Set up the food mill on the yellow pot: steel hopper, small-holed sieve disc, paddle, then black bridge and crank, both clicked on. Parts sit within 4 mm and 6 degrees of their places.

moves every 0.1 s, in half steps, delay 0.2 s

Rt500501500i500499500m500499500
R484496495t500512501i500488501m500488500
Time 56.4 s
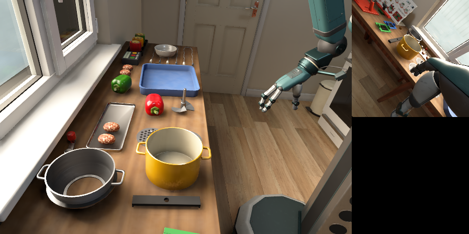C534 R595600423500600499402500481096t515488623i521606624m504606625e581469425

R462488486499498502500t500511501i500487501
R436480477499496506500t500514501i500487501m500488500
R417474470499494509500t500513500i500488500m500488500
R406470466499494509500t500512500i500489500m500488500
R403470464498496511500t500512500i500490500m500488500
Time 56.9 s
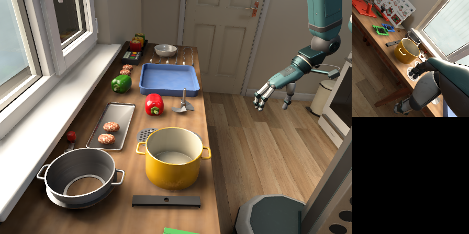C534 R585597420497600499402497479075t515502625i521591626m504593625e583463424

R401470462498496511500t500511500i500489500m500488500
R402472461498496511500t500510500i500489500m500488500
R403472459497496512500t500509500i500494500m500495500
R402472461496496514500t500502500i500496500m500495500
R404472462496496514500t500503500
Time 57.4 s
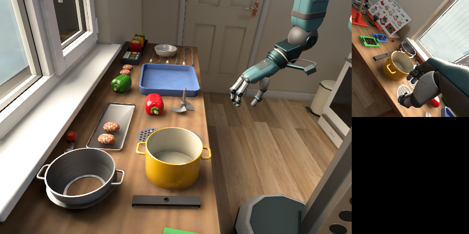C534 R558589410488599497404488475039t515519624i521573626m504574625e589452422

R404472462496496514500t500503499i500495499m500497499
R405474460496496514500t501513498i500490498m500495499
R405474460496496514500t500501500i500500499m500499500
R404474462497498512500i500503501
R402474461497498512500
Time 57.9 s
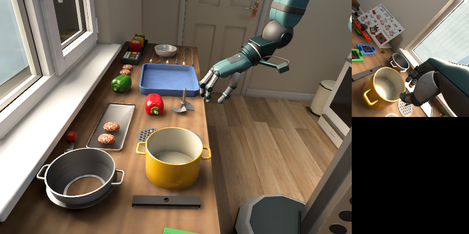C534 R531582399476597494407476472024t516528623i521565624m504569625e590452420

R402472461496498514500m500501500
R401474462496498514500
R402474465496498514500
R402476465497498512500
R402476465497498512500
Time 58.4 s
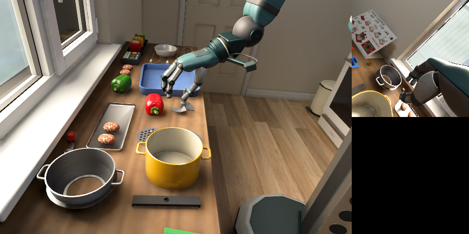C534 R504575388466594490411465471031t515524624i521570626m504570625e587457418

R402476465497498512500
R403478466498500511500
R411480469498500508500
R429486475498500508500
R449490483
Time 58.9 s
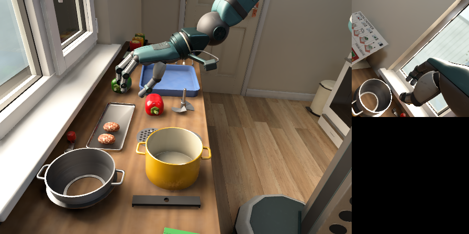C534 R478568379457590488415456471031t515524624i521570626m504570625e583470416

R473496490
R490498496
hold
hold
hold
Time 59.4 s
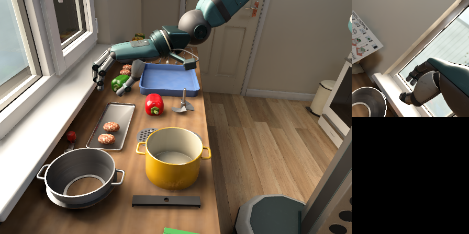C534 R468566376455588487416453471031t515524624i521570626m504570625e581479415

R502504501
R502512501e500512500
R500522500e500524500
R500532500e500534500
R500540500e500542500
R500552500e500550500
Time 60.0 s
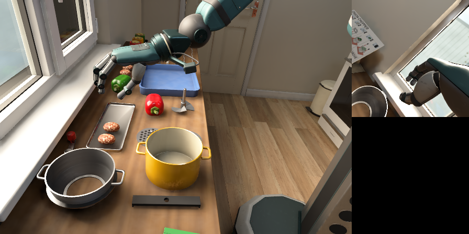C534 R468569376455588487416453471031t515524624i521570626m504570625e581482415

R500554500e498554499
R500552500e498550499
R500540500e500540500
R500534500e500536500
R502536501e500538500
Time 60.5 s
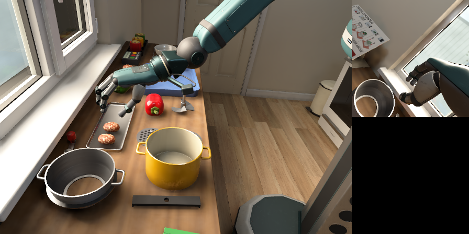C534 R468582376455588487416453471031t515524624i521570626m504570625e581495415

R500538500e500540500
R500542500e500542500
R500540500e500540500
R500536500e500538500
R500538500e500540500
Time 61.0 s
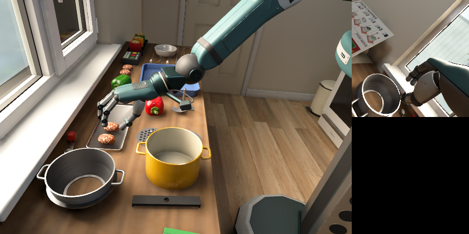C534 R468593376455588487416453471031t515524624i521570626m504570625e581505415

R500540500e500540500
R500536500e500536500
R501534503e500534500
R502538501e500538500
R500540500e500542500
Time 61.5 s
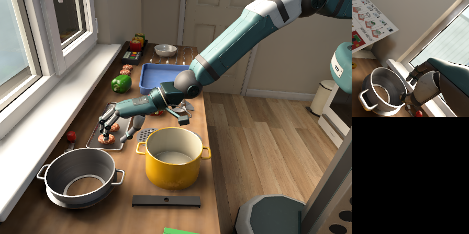C534 R468603375455588487416453471031t515524624i521570626m504570625e581516415

R500542500e500544500
R500538500e500540500
R500530500e502532501
R500518500e502520501
hold
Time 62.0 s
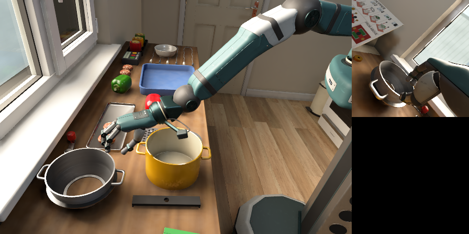C534 R468614376455588487416453471031t515524624i521570626m504570625e581527415

hold
R502502501
hold
hold
R497520498
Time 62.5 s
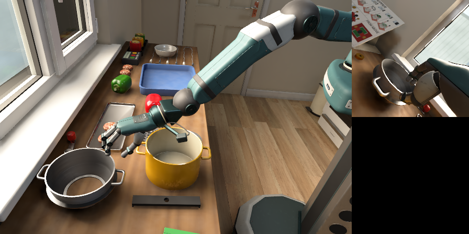C534 R468616376455588487416453471031t515524624i521570626m504570625e581529415

R493540496
R492548490
R494542487499498502500
R499528486497500501500
R503516488496500500500t500501500i500498499
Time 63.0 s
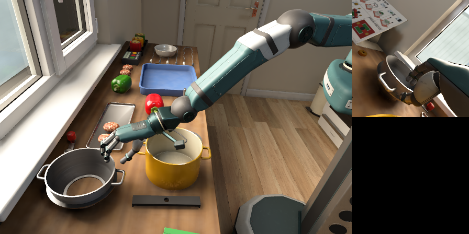C534 R467623375455588487416453471031t515524624i521570626m504570625e580536415

R501514494t501509498i500493498m500498499
R498516499t500503500i500497500m500497500
R497512501t501511497i500493498m500496499
R499506502t502520493i499487496m500493498
R499498502500500500500t500502500i500498500m500499500
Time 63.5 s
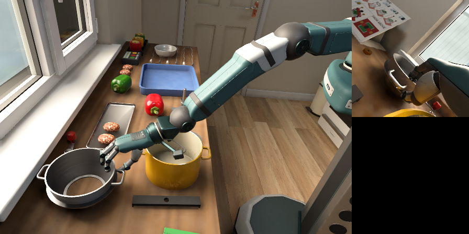C534 R467628372455588485417453472023t516529623i521565625m504569625e580543414

Rt500503500i500498500m500498500
Ri500499500
Rt500505499i500495499m500497500
Rt500506498i500495499m500496499
Rt500507498i500495499m500496499
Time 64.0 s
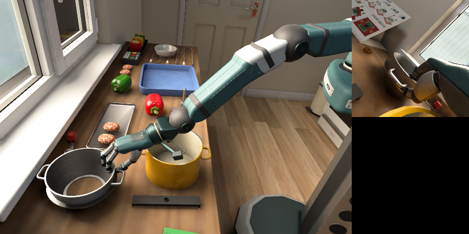C534 R466629372455588485416453472008t516538622i521559623m504564624e580544414

Rt501507498i500494498m500496499
Rt501507498i500494498
R501498498t501508498i499493498m500497500
R503488495498500503500t501509497i499492498m500497500
R506476490498498508500t502511496i499490497m500496499
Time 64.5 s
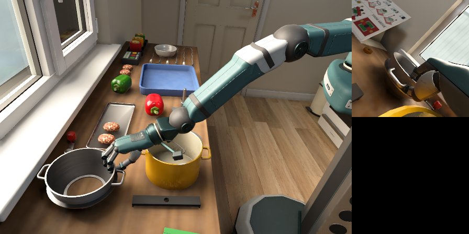C534 R466629372455588485416453472000t516543621i521556623m504559623e580544414

R508468486498498508500t502513495i500489496m500495499
R508466486498498508500t502514494i500487495m500495498
R506470487498498508500t502515493i499486494m500495498
R505476489496498507500t502517493i499485494m501494498
R504486493t502518492
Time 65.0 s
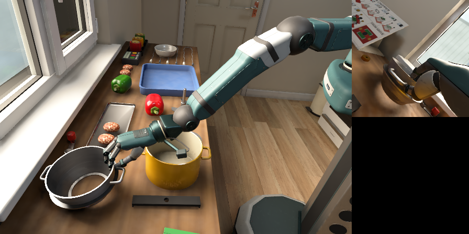C534 R468623369450585483420447472000t516543621i522555624m504557624e581539413

R502492497t503519491i499485493m501492496
Rt504520490m500491495
Rt505521490i498485493m500490495
hold
Rt505522489i498484493m500490495
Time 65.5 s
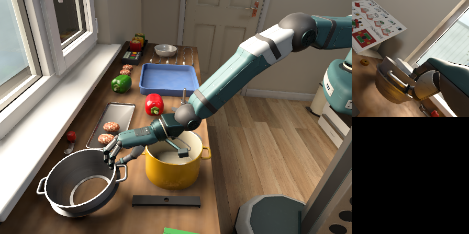C534 R468620368449584482421446472000t514543621i521554624m505558625e581536412

R502496501t504523488i496484492
R502494501t505524487i496484492m500489494
Rt506525487i498482491m500489494
hold
Rt506526486i498481491m500488494
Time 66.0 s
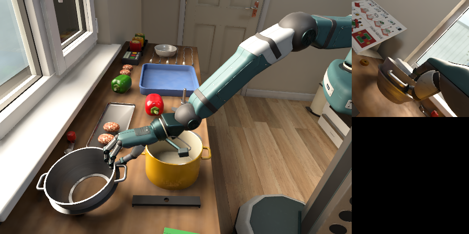C534 R468620368449584482421446472000t515544621i522554624m505558625e581536412

Rt507527485i500480490
R504490500499500506500
R511474497495500511500t506529484i498479489
R527458498495498511500
R548446506496498507500t507530482i498478488m500488493
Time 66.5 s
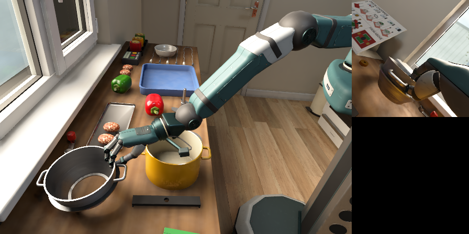C534 R469619368447583481422444472000t515544621i521554624m504557625e581535412

R564440514497498505500
R575436520497498505500t507531481i497477488m501487493
R579438525496500507500
R579442528496500507500
R582450534497500505500
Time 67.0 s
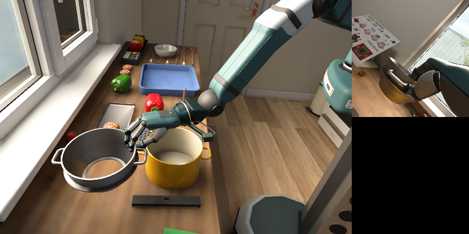C534 R483604371443579478426439473000t515544621i521554624m505557624e586515413

R584458540497502505500
R584468547496502507500t507531481i498476487m499487492
R585476552498504508500
R585488557496504507500
R583498560497506505500
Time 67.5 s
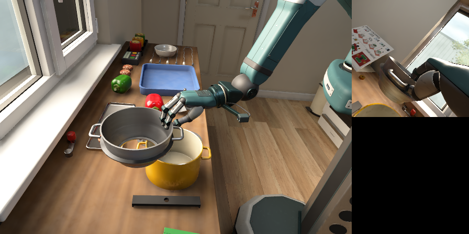C534 R507592382438575477429434476000t516544621i521554624m505557624e596493418

R578506560497506505500
R569510556497506505500
R551516543498506503500
R529520525
R512518512
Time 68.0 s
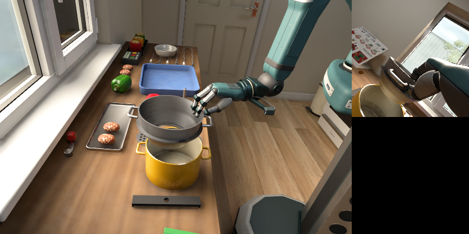C534 R525593396434572478430431481000t516544621i521554624m505557624e598489421

hold
R501502503501500503500
hold
R502498501
R502506497
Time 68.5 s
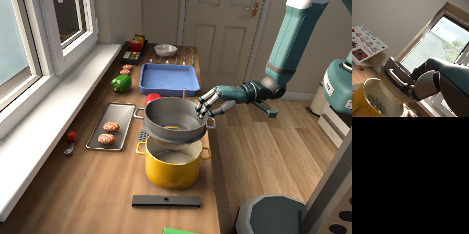C534 R528596398434572479430431482000t516544621i521554624m505557624e596491422

R504524493501498498500
R505540491502498497500
R504550493502498497500
R505548496
R502540497
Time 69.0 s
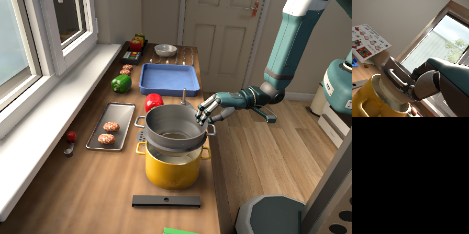C534 R528603396436574480429433480000t516544621i521554624m505557624e594494421

R503532499
R502524501
R502514501500500500500t504517492i499487494m500493496
R500504500t500501500i500499500m500499500
Rt500498500i500502500m500502500
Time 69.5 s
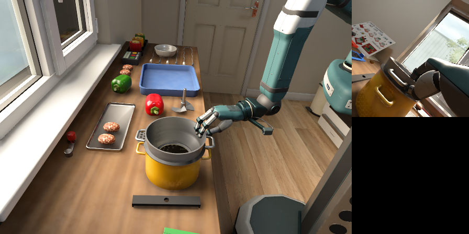C534 R529613396437575480428433479000t516544621i521554624m505557624e589504419

R500498500t500496500i500504500m500504500
Rt500489501i500508500m500509500
R500496500t500486502i500510500m499509500
R502494501t500488502i500507500m499505500
R502492501t500490502i500503500m499501500
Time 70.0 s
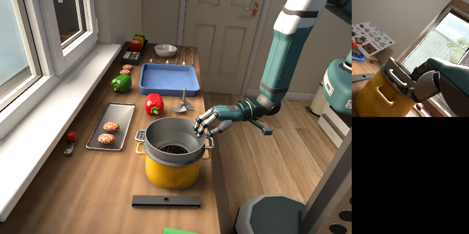C534 R529612396437575480428433479011t515537622i521561625m505564625e589504418

R500492500t500491502i500500501
R500490500t500497501i500500501m500499501
R500492500t500501500
hold
hold
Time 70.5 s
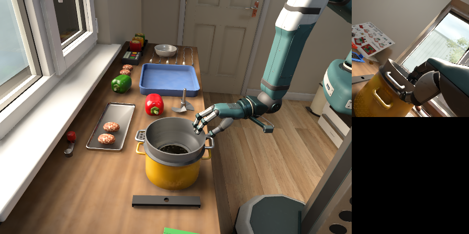C534 R529610396437575480428433479026t515525624i521566626m504566625e590502419

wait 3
R502502501
hold
R500500500
hold
hold
R504478505
R506460513498502499500t500498500i500502500m500502500
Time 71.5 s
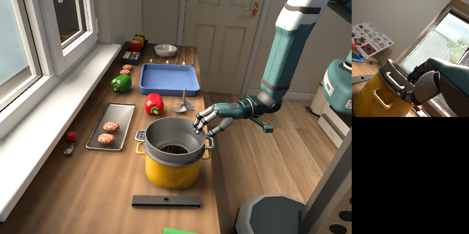C534 R529610396437575480428433479024t515527624i521566626m504566626e590502419

R503458533495508492500
R497468555491514485500
R492478563488518478500
R492486563484520476500
R493494561484520476500
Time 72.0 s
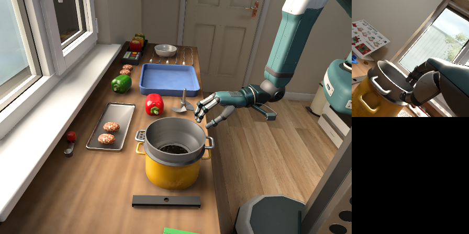C534 R529602402440577480424437486028t515525624i521568626m504568626e594493424

R492502559484520476500
R491510556484522476500
R492520551484520476500
R491528546484520476500
R491536541482520475500
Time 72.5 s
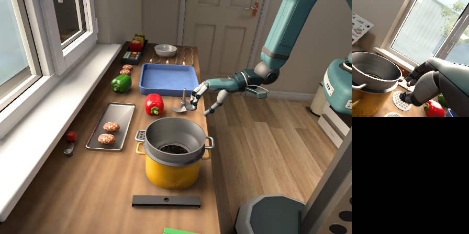C534 R528602418454586478411455510028t515525624i521568626m504568626e599485433

R490544536481520477500
R490548531483520478500
R489554529483520478500
R488558528483520478500
R486562527485520479500
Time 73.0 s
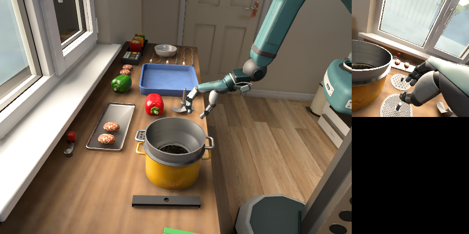C534 R526613427469590471408479533028t515525624i521568626m504568626e596488438

R488560523487518483500
R492550514493510489500
R495534504
R498518499
R500506500500500500500
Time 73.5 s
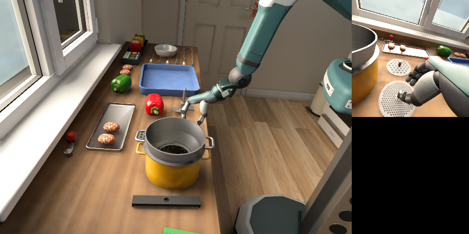C534 R523629432479591463412500548028t515525624i521568626m504568626e587500440

hold
hold
R498510496
R495522492
R495528492500498500500
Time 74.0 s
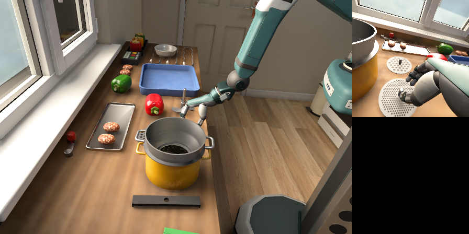C534 R523631432479591463412500548028t515525624i521568626m504568626e587501440

R497526493t500504500i500497500m500497500
R497522493i500497499m500498499
R498516496i500497500m500497500
R498508499t500502499i500497499m500498499
Rt500499500i500501500m500501500
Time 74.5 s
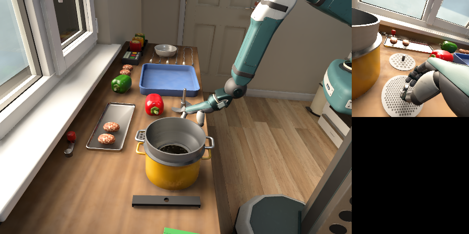C534 R522637430480591463412500547023t515528624i521565625m504566625e584506439

R500500500t500503500i500498500m500499500
Rt500502501i500497501m500496501
Rt500503500m500496500
Rt500504500i500495500m500495500
Rt500504500i500494500m500494500
Rt500504500i500494500
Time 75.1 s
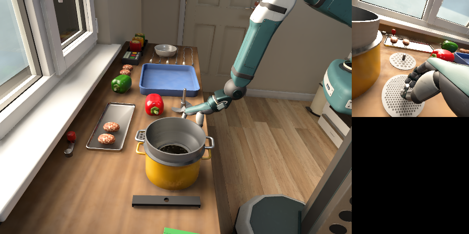C534 R521638430480591463412500547016t516531624i521562626m504562626e584508439

Rt500504500i500494500m500495500
Rt499499500i500498500m500494500
Ri500499499m500494500
Rt500505499i500495498m500500499
Rt501508498i500494498m500501499
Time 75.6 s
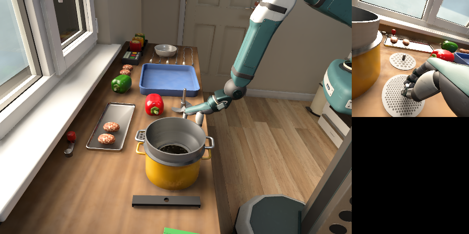C534 R521638430480591463412500547007t515534625i521557627m504555626e584507439

Ri500495499m500502499
Rt500506499
hold
Rt501505499m500499500
hold
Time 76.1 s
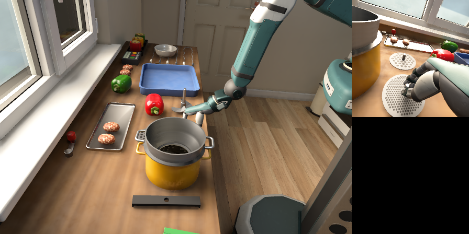C534 R521638430480591463412500547005t515535624i522556626m504554625e584508439

R500490500
R500472500i499494498
R507450500
R518432502t501506498
R524418503t502507498
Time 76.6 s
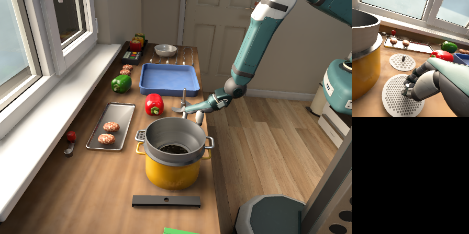C534 R521636430480591463412500547005t515535625i522556626m504554625e585505439

R523406500i499493498m500499499
R519402495
R510398487500498500500t502507498
R496400476500496500500
R482406465501492498500
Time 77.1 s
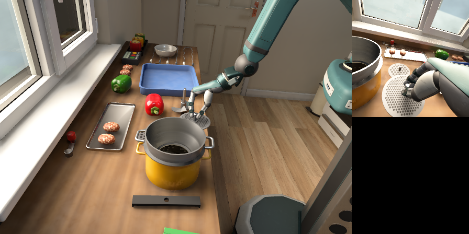C534 R527613430480590463412500547005t515535625i521556626m504554625e598486440

R466418453501490498500
R453432438500488500500
R446454427500488500500
R445476417500486500500
R449498412500486500500
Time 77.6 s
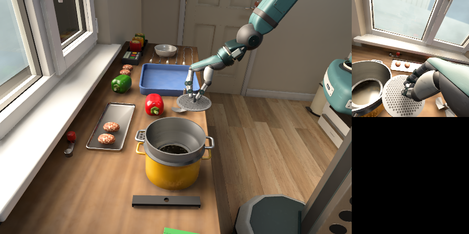C534 R521590420483591462409500541005t515535625i521556626m504554625e611474436

R455518409499486502500
R469534413499486502500
R485548421500486500500
R497556444
R500560474499496502500
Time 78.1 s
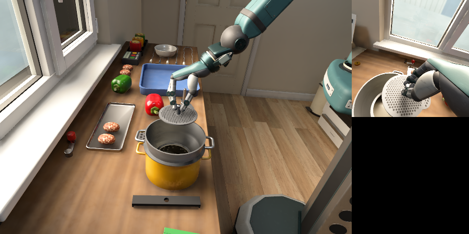C534 R508591397488591460404500528005t515535625i521556626m504554625e603482427

R500556493
R500544500
R502526501
R502510501
hold
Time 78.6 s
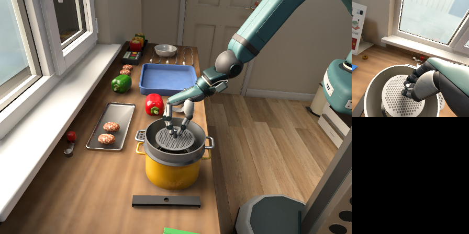C534 R508606390490591459403500524005t515535625i521556626m504554625e595492422

hold
R500516500
R500534500
R501544503
R501542503
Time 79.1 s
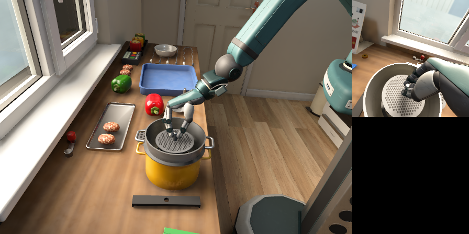C534 R508608390490591459403500524005t515535625i521556626m504554625e595493422

R501538503
R500530500
R500522500
R500516500t502506498i500495498
R500508500t501502499i500498499
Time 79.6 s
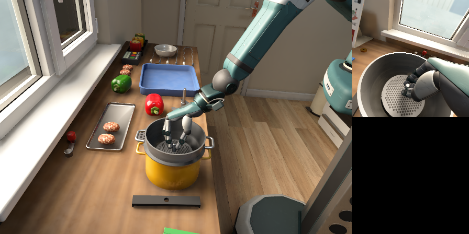C534 R508619390490591459403500524005t515535625i521556626m504554625e590500421

R502502501t500499500i500501500m500501500
Rt500497500i500503500m500504500
Rt500495500i499505500m500506500
Rt500488500i500516499m500513501
Rt500493500i500512499
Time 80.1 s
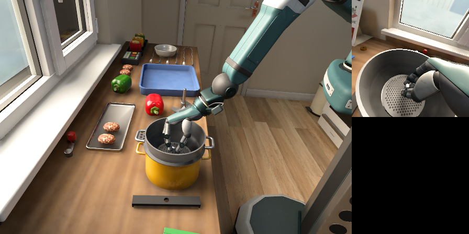C534 R508621390490591459403500524008t515533625i521557626m504555624e589502421

Ri500507500
Rt500501500i500500499m500503500
Ri500499500
hold
hold
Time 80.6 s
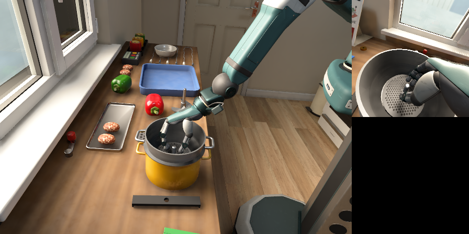C534 R508621390490591459403500524028t515525625i521569625m504568625e589502421

R502480508500502500500
R504456517
R505430522500504500500
R508416526500506500500
R514424546497510501500
R520440571496516502500
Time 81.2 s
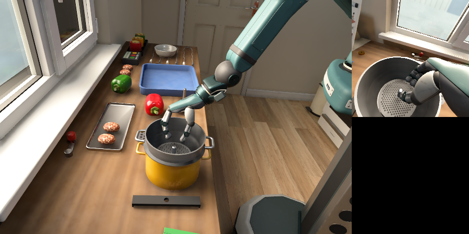C534 R509610394489590459403500526028t515525625i521569626m504568625e593495423

R523456589493522503500
R522470598491524504500
R520484601492526505500
R519494603492528505500
R518504605490528505500
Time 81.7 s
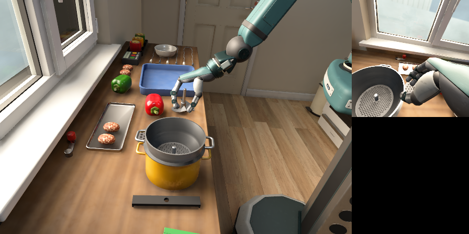C534 R514597414478588457410499543028t515525625i521569626m504568625e602482433

R518510605491530506500
R518516605490530508500
R518520605490530508500
R516524604490528508500
R519526603492528509500
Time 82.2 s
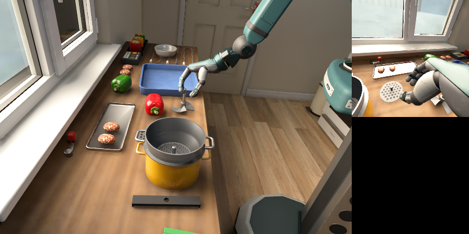C534 R518599441461581457424499566028t515525625i521569626m504568625e603480443

R519526603492528509500
R519528603493528507500
R519530603493528507500
R520528601493526507500
R521526593496524507500
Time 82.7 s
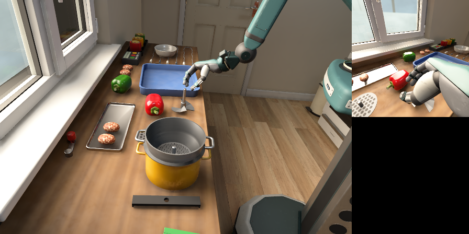C534 R522605468445575463444500583028t515525625i521569626m504568625e600486456

R519524580497520505500
R506524548498512503500
R494524517
R494516501
hold
